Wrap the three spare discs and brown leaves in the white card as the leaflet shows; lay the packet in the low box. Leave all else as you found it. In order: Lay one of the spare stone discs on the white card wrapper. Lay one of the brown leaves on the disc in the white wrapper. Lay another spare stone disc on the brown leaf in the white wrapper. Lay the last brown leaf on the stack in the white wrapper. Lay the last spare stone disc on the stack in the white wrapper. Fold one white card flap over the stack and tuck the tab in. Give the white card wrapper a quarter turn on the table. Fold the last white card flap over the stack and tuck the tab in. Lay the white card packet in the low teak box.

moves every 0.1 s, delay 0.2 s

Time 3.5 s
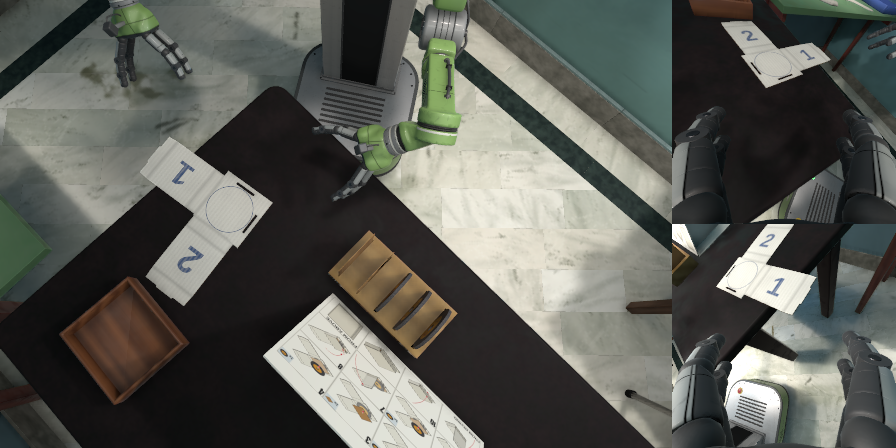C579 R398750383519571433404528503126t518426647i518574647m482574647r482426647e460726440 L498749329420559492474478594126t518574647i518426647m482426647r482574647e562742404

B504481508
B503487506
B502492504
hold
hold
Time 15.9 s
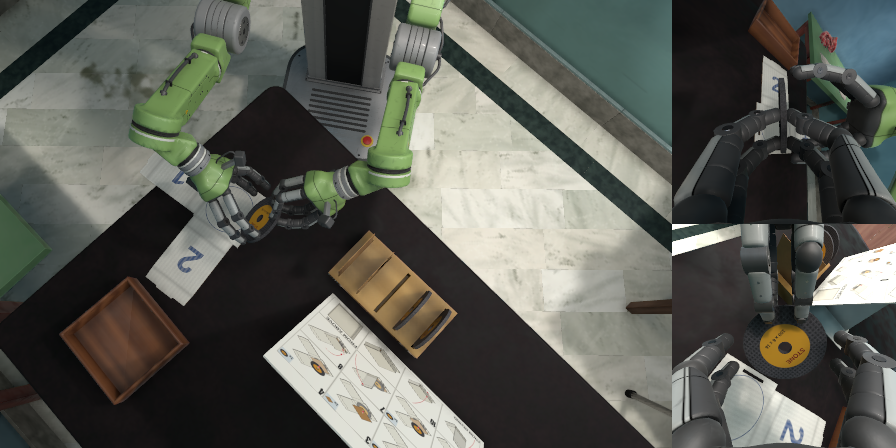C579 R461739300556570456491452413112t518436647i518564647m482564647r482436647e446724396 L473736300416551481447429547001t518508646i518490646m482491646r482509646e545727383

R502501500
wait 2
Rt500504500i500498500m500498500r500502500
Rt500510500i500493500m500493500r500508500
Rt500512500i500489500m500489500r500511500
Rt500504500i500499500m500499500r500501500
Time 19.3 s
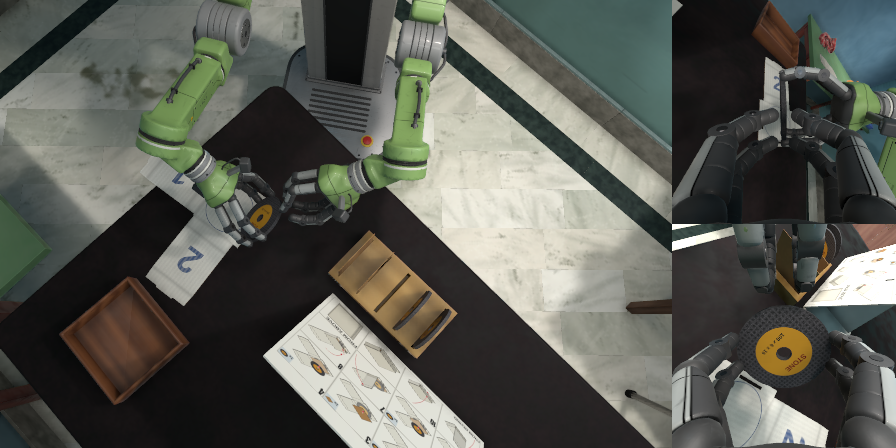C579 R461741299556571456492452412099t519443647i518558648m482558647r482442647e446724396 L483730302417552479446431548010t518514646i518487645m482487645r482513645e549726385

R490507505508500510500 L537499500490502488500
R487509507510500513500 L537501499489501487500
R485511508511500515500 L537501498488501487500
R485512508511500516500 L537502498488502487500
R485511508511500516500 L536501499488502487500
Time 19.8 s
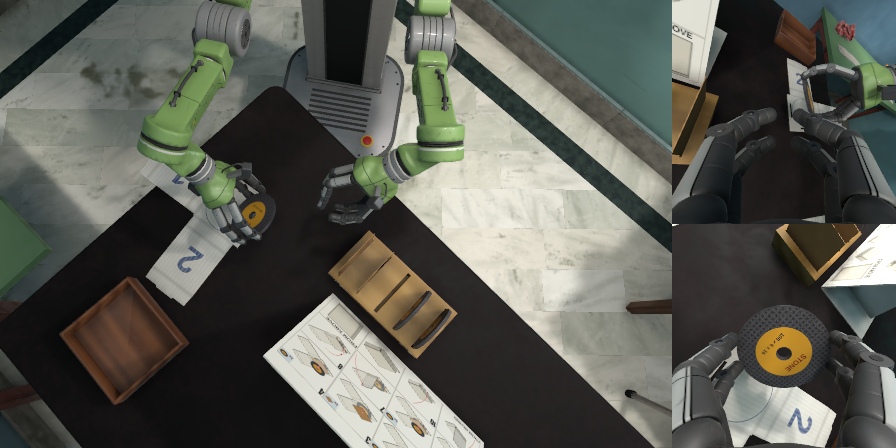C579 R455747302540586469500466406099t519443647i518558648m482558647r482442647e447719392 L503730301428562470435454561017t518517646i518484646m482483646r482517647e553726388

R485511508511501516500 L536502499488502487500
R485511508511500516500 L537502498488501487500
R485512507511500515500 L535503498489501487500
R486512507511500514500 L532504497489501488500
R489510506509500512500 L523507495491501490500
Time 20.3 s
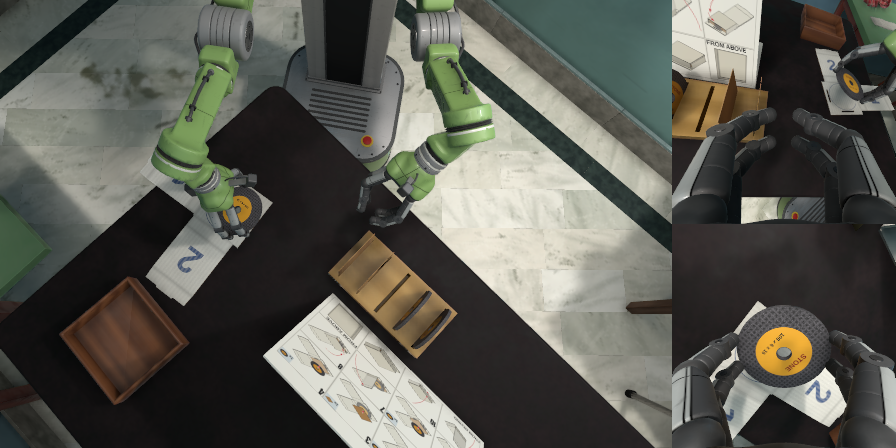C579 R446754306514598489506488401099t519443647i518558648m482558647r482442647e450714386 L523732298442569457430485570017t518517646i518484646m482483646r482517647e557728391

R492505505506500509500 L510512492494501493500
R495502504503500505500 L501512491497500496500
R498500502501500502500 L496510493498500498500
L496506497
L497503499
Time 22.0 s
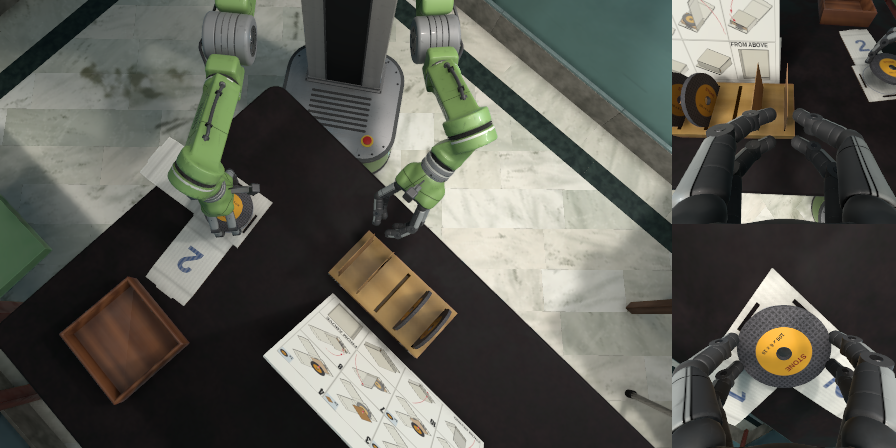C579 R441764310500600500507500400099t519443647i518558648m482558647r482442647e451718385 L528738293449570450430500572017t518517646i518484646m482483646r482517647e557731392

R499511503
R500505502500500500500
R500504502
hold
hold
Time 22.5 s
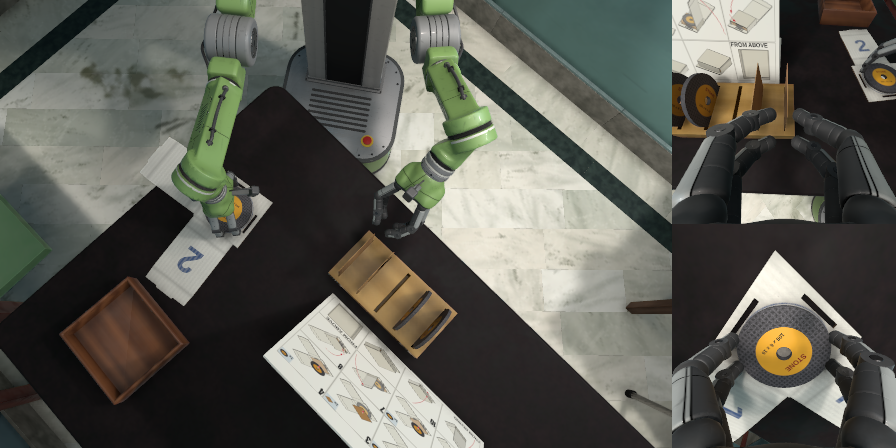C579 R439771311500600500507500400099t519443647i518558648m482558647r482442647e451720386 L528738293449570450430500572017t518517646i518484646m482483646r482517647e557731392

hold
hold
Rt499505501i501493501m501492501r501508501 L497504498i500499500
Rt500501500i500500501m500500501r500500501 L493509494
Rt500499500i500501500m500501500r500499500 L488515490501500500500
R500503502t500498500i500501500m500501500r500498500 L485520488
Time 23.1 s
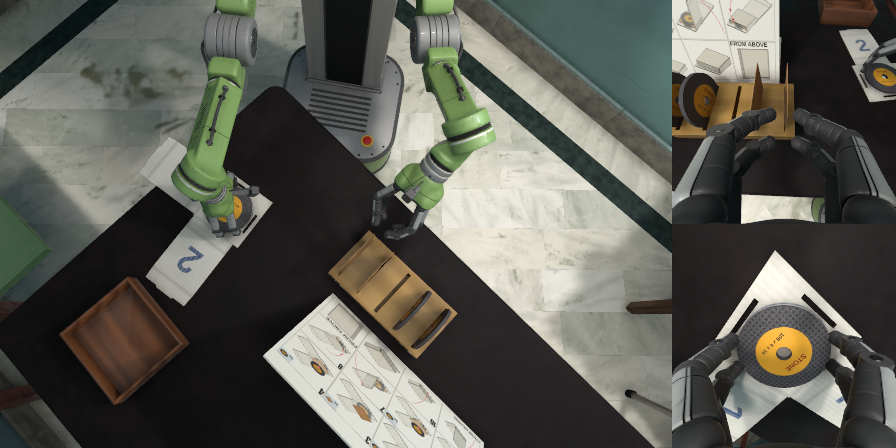C579 R439771311500600500507500400101t518442647i518558648m482559648r482442647e451720386 L527740292449570450430500572018t518517646i518483646m482483646r482517647e556732391

R500502502t500498500i500502500m500501500r500497500 L485520488
R500500502t500497500i500503500m500502500r500497500 L488516490
R500493503t500494500i500507500m500505500r500493500 L492510493
R500483503i500509499m500504499e499496498 L496506497t500498500i500502500m500502500r500497500e499500498
R499472504498500498500t500497499i500504499m500503499r500497499 L498501500t500496500i500504500m500504500r500495500
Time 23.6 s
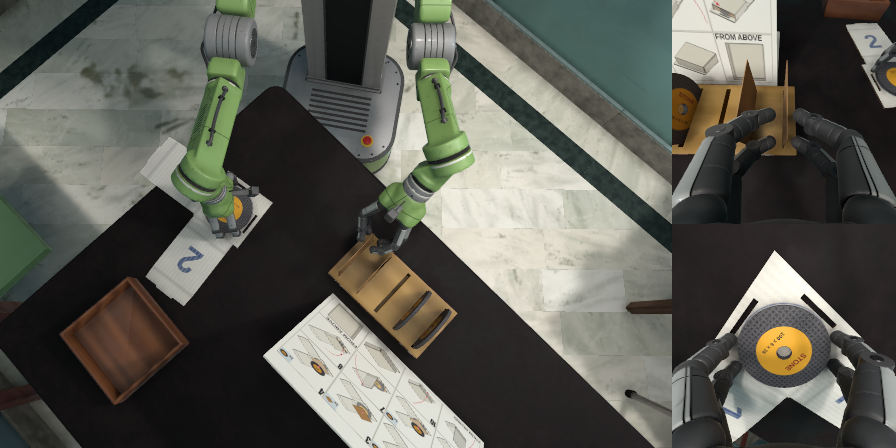C579 R439770311500600500507500400109t519437647i518563648m482563648r482437647e451720386 L520750286449571451430499572018t518517646i518483646m482483646r482517647e554733388

R496465506496500495500 Lt500496500r500494500
R493466512493501491500 Lt500496500i500504500m500504500r500494499
R490470516491501488500 L500499501t500496500i500504500m500504500r500494499
R488474518490500486500 L500499501500499499500t500496500i500504500m500504500r500495500
R487475517489500486500 Lt500496500i500504500m500504500r500496500
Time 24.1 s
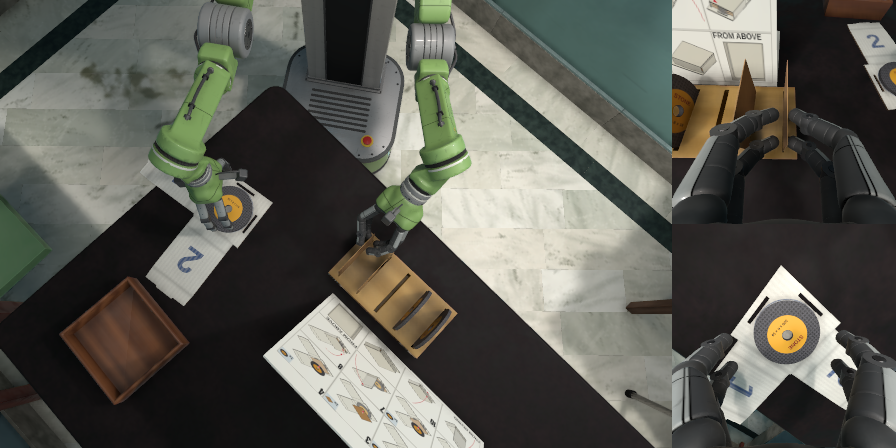C579 R437754315511599489506489401116t519434646i518566647m482566647r482434646e447717393 L519750285449571451430499572007t518511646i518488646m482488646r482510646e554733388

R487476518488500485500 L500500501500500500500t500496500i500504500m500504500r500496500
R488477518488500485500 L500499501t500496500i500504500m500504500r500497500
R488477518488500485500 L500493501t500497500i500505500m500499500r500501500
R488477518488500485500 L500486501t500498499i500504498m500505498r500495498
R489478517489501486500 L500477501499501500500t500494497i500510495m500511495r500488495
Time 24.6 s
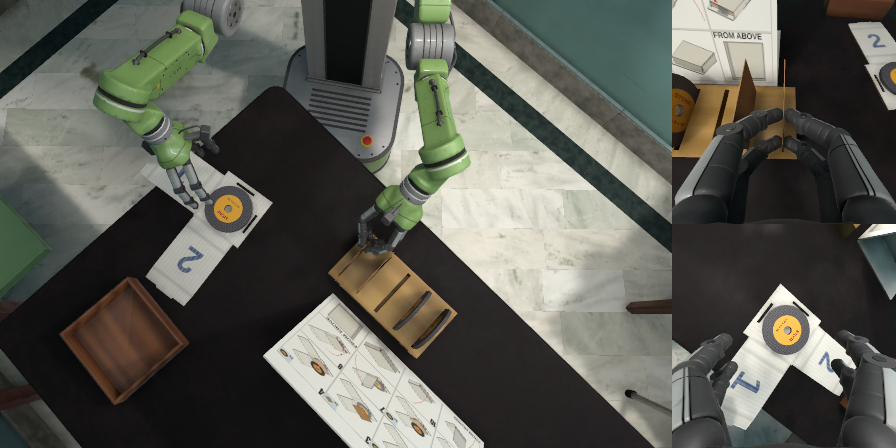C579 R431740324536587467499465406116t519434646i518566647m482566647r482434646e441717407 L519749285449571451430500571000t518506647i518492647m482491647r482507647e554733388

R490480516490501487500 L500470501497503499500t500489494i500515491m500517492r500483491
R492484513492500490500 L499470501495507498500i500515492
R495490508495499494500 L496475502493510497500i500514493
R498495504498500497500 L490484504490512496500r500485492
L484493506489514496500
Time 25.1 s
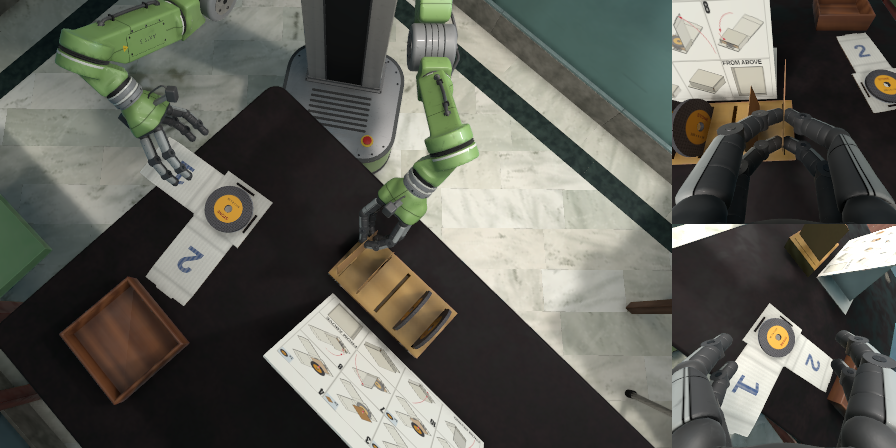C579 R427731330552572453490450414116t519434646i518566647m482566647r482434646e438718415 L518736286447569451437507577000t518505646i518493646m482493646r482505646e554728385

L480500508489515496500
L477502509489515496500
L476504510489515496500
L475503510488515496500
L476504509488514496500
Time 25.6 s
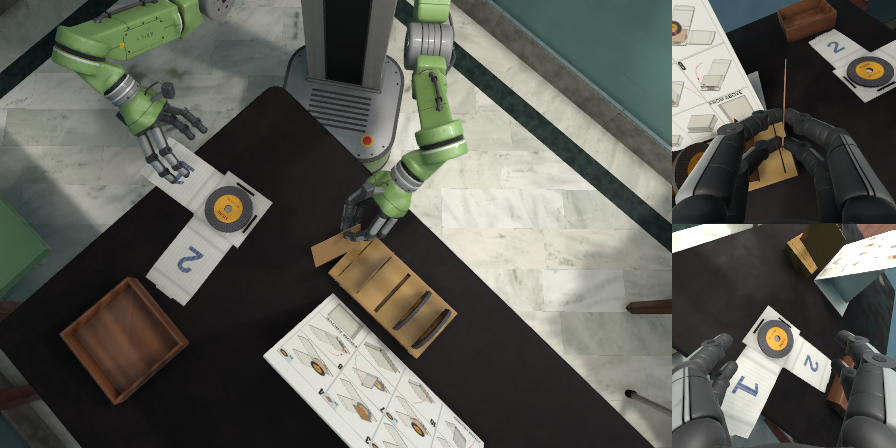C579 R427730330552571453490450414116t519434646i518566647m482566647r482434646e438718415 L507735290439563452461528588000t518505646i518493646m482493646r482505646e552732387

L476504509489514497500
L476504509489515497500
L476503509489515496500
L476504509489515496500
L477504509489515496500
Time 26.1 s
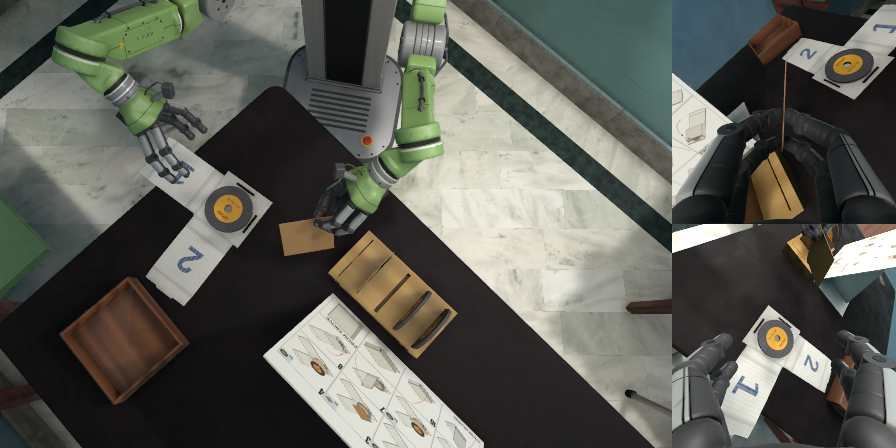C579 R427730330552571453490450414116t519434646i518566647m482566647r482434646e438718415 L493737295430558457488549586000t518505646i518493646m482493646r482505646e550735390

L476503509488515496500
L476503509488515496500
L476503509489515496500
L476504509489514496500
L476504509489514496500
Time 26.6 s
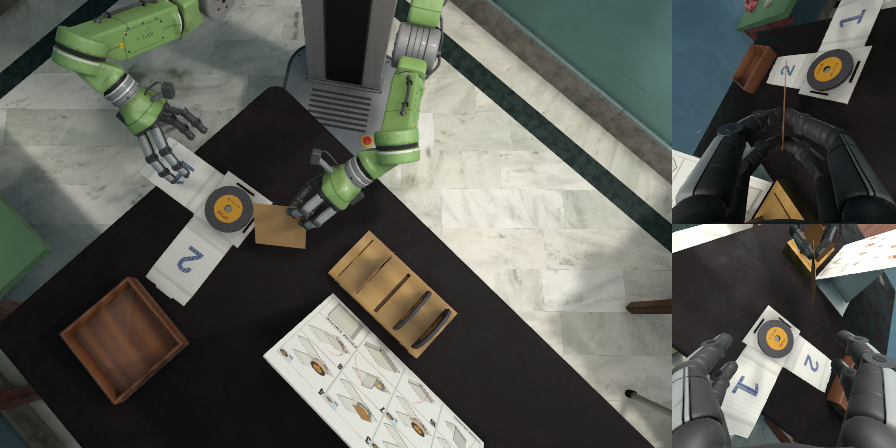C579 R427730330552571453490450414116t519434646i518566647m482566647r482434646e438718415 L480739300424555466515566573000t518505646i518493646m482493646r482505646e547736389

L476503509489515496500
L476503509489515496500
L476503509488514496500
L476503509488514496500
L476503509489515496500
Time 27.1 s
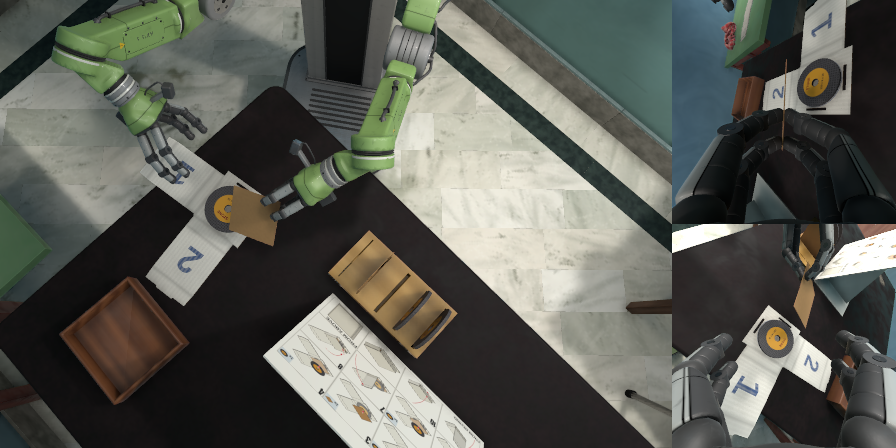C579 R427730330552571453490450414116t519434646i518566647m482566647r482434646e438718415 L466741305420554475537578550000t518505646i518493646m482493646r482505646e543737387

L476503510489515496500
L477503509489514496500
L477503508489514496500
L479503508490513496500
L485501506493509498500
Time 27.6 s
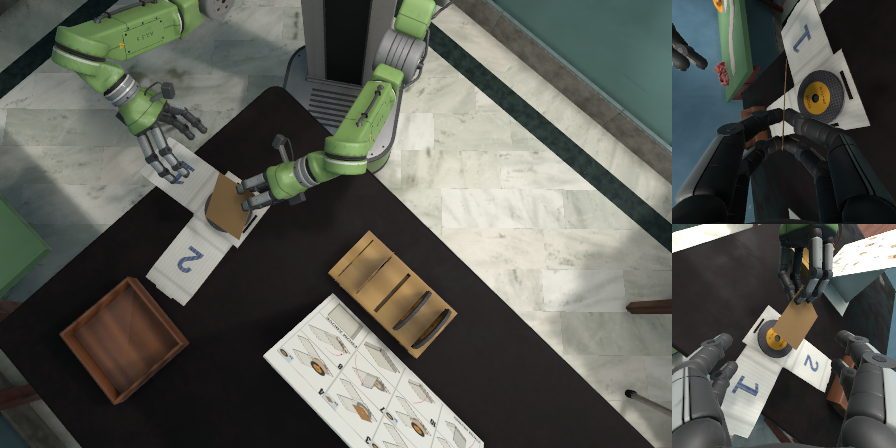C579 R427730330552571453490450414116t519434646i518566647m482566647r482434646e438718415 L453744310419556486553582520000t518505646i518493646m482493646r482505646e537735383

L491500505496506499500
L497500503498503499500
L500499501499501500500
L500499501
hold
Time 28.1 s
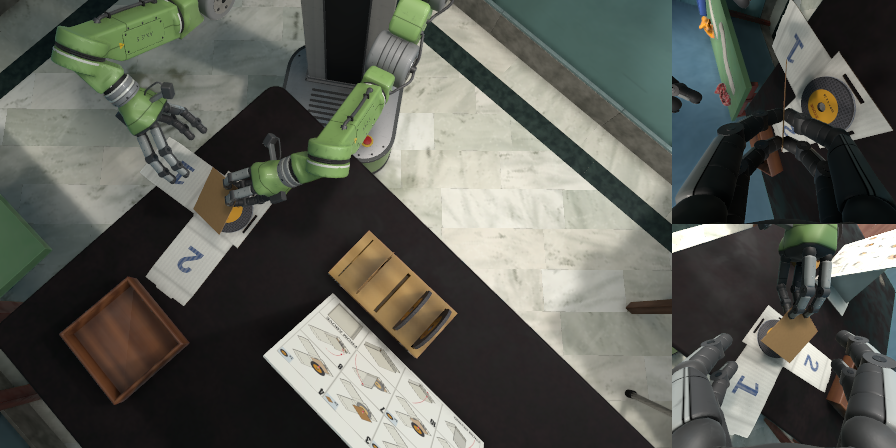C579 R427730331552571453490450414116t519434646i518566647m482566647r482434646e438718415 L448745312419558490557582508000t518505646i518493646m482493646r482505646e534734382

hold
hold
hold
R502499501
L502499501
R502499500
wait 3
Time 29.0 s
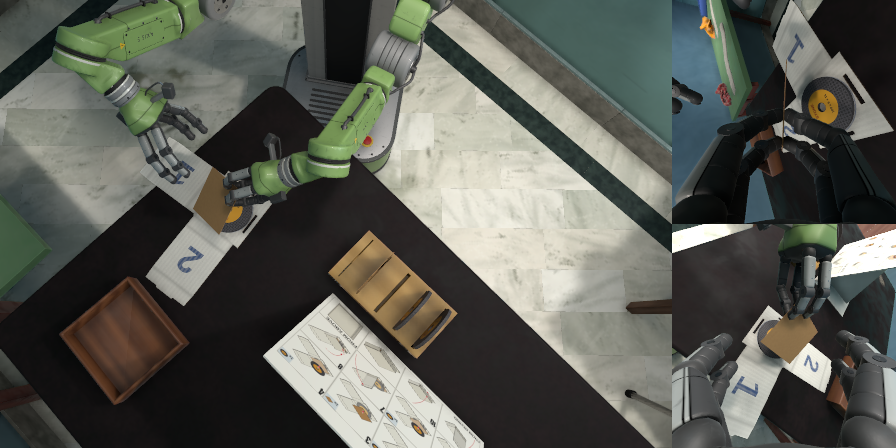C579 R427730330552571453490450414116t519434646i518566647m482566647r482434646e438718415 L448744312419557490557582508000t518505646i518493646m482493646r482505646e534734382

R501503494 L501504500499500498500
R500507485 L502510500499500497500
R499514472 L502517500500500496500
R498518462499500500500 L502523500500500494500
R498522455 L502523501500500494500
R498523453499500500500 L503520501500500495500
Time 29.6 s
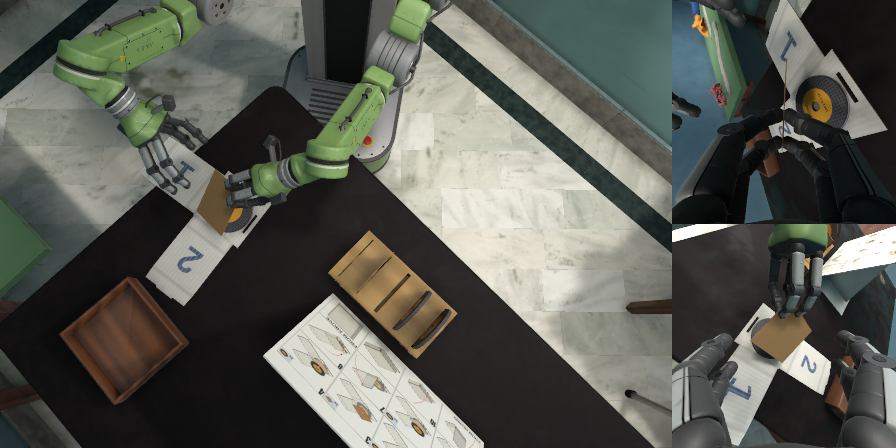C579 R426735321552571453490451414116t519434646i518566647m482566647r482434646e435719407 L448750311422561489561579508000t518505646i518493646m482493646r482505646e534735382

R500523456 L505516501500499496500
R503523462 L506514502500499497500
R509524475 L506513502501500497500
R514525487 L506513502
R513523496 L505513502500500498500
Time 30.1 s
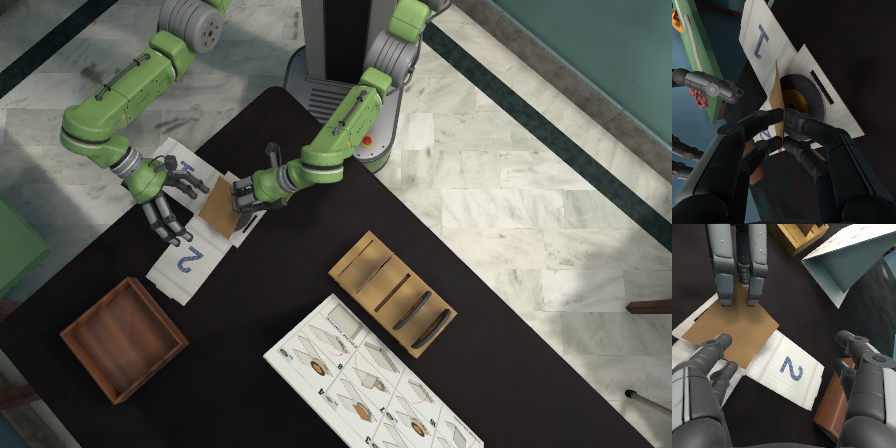C579 R425748298554571454490450414116t519434646i518566647m482566647r482434646e431718393 L450761311427568489567574508000t518505646i518493646m482493646r482504646e534736383

R509518500 L505512502500500497500
R505512502 L504509501
R503507501 L503506501t500492496i500510496m500512494r500489495
L502503501500500499500t500497499i500503499m500504499r500496499
R501500501 Lt500500499i500499500m500499500r500500499
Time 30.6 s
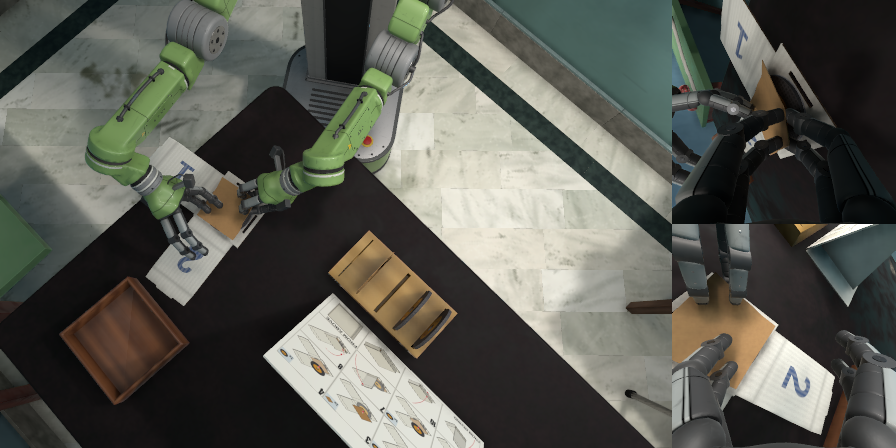C579 R430758296553571453490450414116t519434646i518566647m482566647r482434646e434722394 L452767312430570489570571508000t518506646i518493646m482493646r482505646e535737384

Lt500501499i500499500m500499500r500500499
Lt500501499i500498500m500498500r500501499
Lt500502500i500498500m500497500r500501500
Lt500505500i500494500m500494500r500506500
Lt500506500i500493500m500493500r500508499
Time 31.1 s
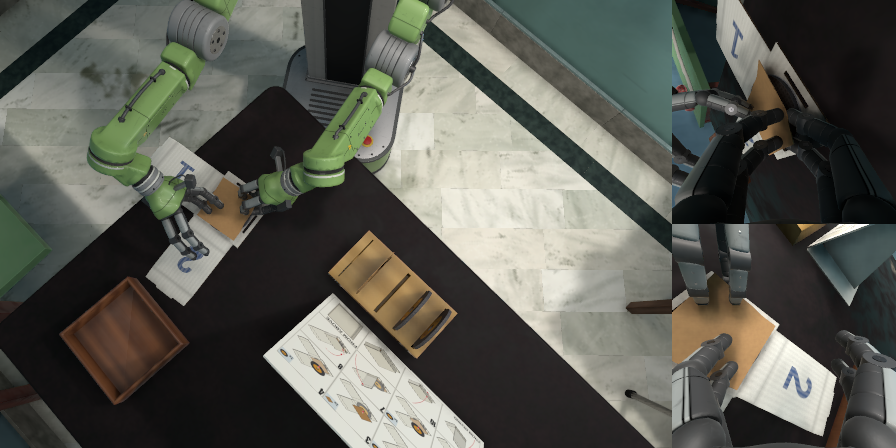C579 R430758296553571453490450414116t519434646i518566647m482566647r482434646e434722394 L452767312430571489570571509001t518509646i518491646m482491646r482508646e535737384

Li500495500m500496500r500506500
hold
Rr500498500 Lt500502501i500500501
hold
L501498500t500502501
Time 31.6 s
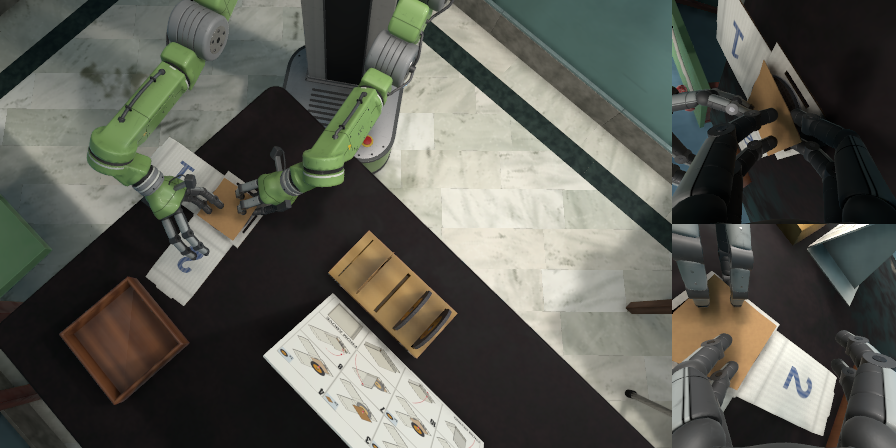C579 R430758296553571453490450414116t519434646i518566647m482566647r482435647e434722394 L452767312430571489570571508013t518514646i518485646m482485646r482515646e534737384

Rr500498500
L501498501t500502501
L504498502
L509498502
L518497503t500499500
Rr500497499 L526494504501499500500
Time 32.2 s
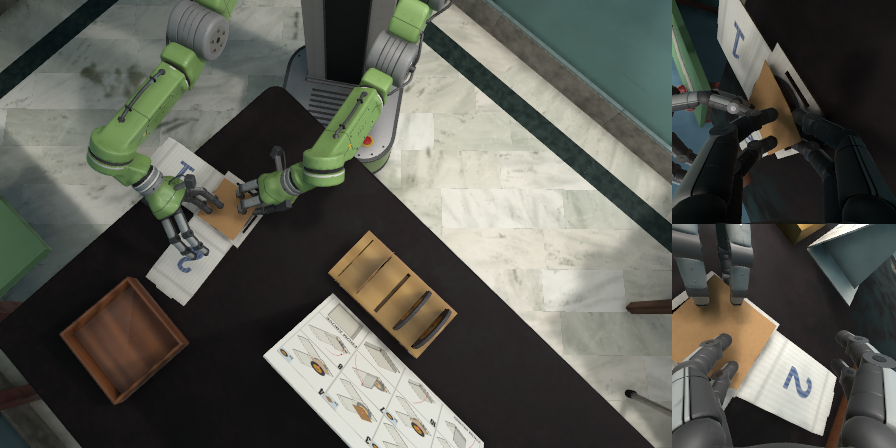C579 R430758296553571453490450414116t519434646i518566647m482566647r482435647e434722393 L453767312430571489570571508014t518516647i518485647m482485646r482515646e535737385

L530487505502497501500
L529480505504494502500
R501498501 L524472505507490504500
R500494501 L518467504509487505500
R496485500 L515465504510485505500
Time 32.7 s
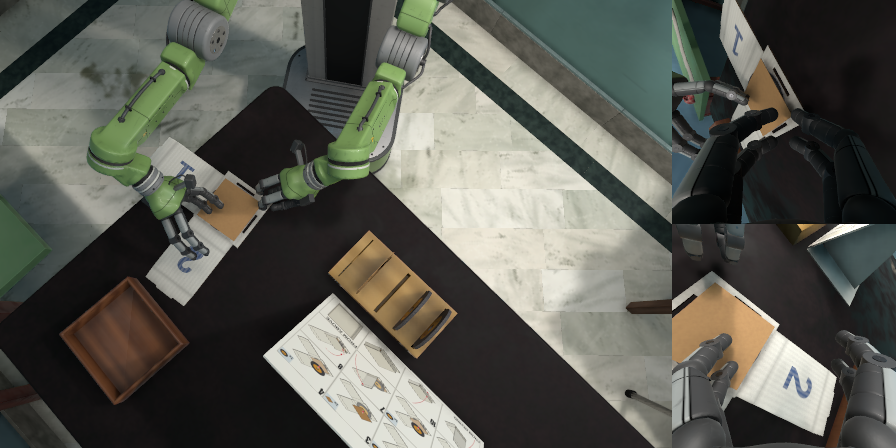C579 R430758296553571453490450414116t519434646i518566647m482566647r482434647e434722393 L467760314429570487568572516013t518515647i518485647m482485646r482515646e542738389

R492476501r500501500 L515465503510485505500
R490471509 L518469500510485505500
R491470518 L522476495509485505500t500502500i500497500m500498501r500502500
R495473529 L528484490509485505500t500504500i500496500m500496501r500504500
R500476537 L532492486510485505500
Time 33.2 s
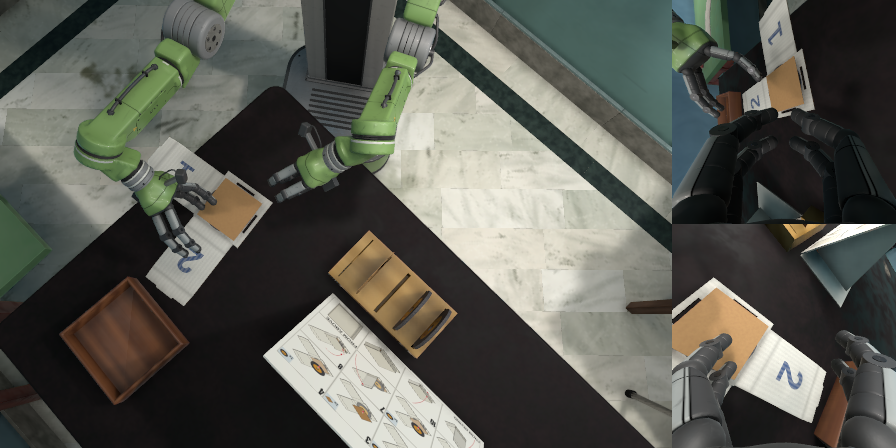C579 R426748298552571452490450414116t519434646i518566647m482566647r482433646e432718395 L476743314428566480553571547013t518515647i518485647m482485646r482515646e545735391

R502478542 L534496484510485506500m500498500
R503479543 L534497483509485506500
R503480543 L534497482509485505500
R502482540 L534498482509485505500
R502487530 L534498483509485505500
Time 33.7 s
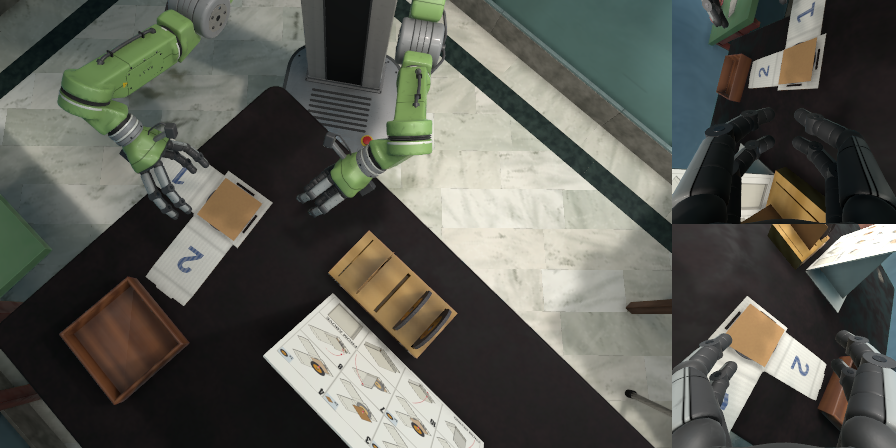C579 R426736319552571452489449415116t519434646i518566647m482566647r482433646e436718410 L493739305428564472529564571021t518519647i518482647m482482647r482519647e551733390

R502491519 L534497483509485505500
R501495509 L534497482510485504500
L534498482510485504500
R501500501 L534497482509485505500
L533497483509485505500
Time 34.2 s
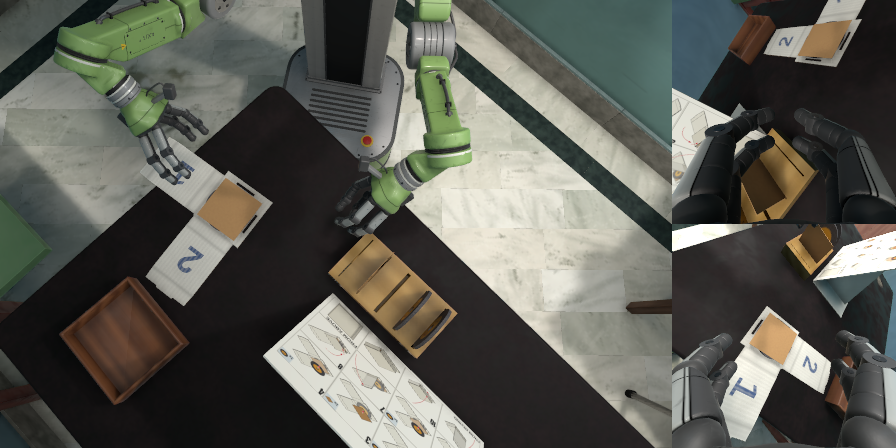C579 R427730330552570452490449414116t519434646i518566647m482566647r482433646e439717415 L511738294432564464502551586021t518519647i518482647m482481647r482519647e556730386

L533496484509484505500
L534497484509484505500
L534497483509485505500
L534497482510485504500
R500500501 L534497482510485504500
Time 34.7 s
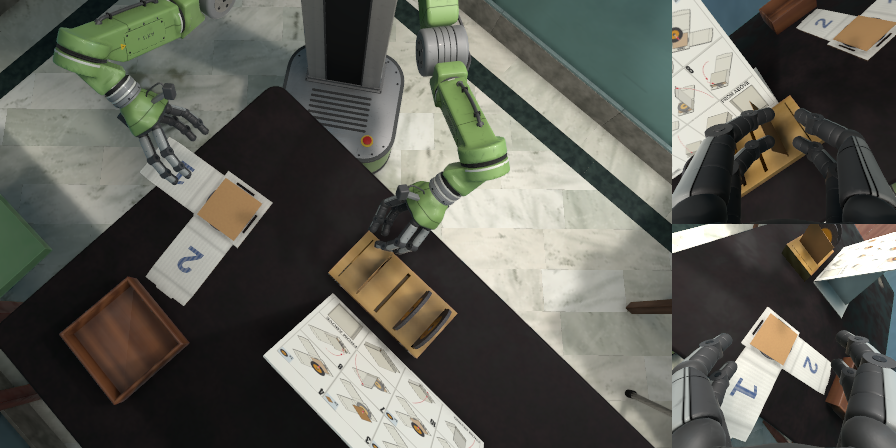C579 R427730330553571453490450414116t519434646i518566647m482566647r482433646e439717415 L529737283437564457472533590021t518519647i518482647m482481647r482519647e561726380

L533497483509484505500
L533497483509484505500
L533496483509485504500
L531497483508486504500
L527500483508486504500
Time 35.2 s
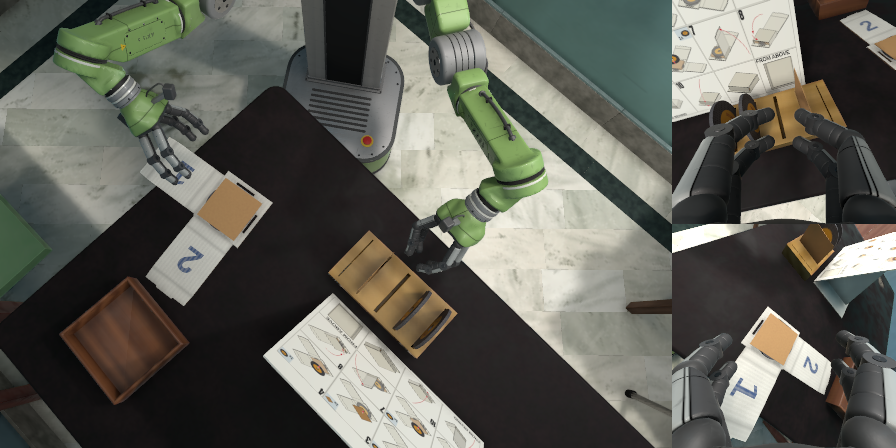C579 R427731330553571453490450414116t519434646i518566647m482566647r482433646e439717415 L547736273444568453446513583021t518519647i518482647m482481647r482519647e567719372

L516506483506489503500
L505511484504493502500
L497511488
L495508493
L496505498
